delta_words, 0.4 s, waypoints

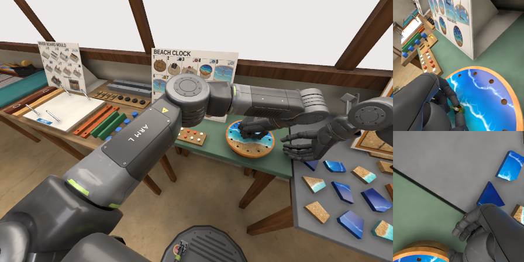R 305 423 287, -75 55 37, 50 83 -24, 21, tips 15 29 124, 21 65 126, 4 65 126, -12 65 122, -27 67 109. L 182 427 330, 0 100 0, 87 0 -50, 4, tips 18 -33 106, 18 -59 107, 7 -44 70, -10 -40 62, -21 -40 56. Base. Camera 1253, -5 75 66, 100 7 0

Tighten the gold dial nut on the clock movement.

R left 1 tipaway 0 open 1t500500500i500500500m500500500r500500500l500500500 L left 1 down 1 away 3 cw 50 close 4t500493496i501507497m500500496r500500496l500500497 B500500500
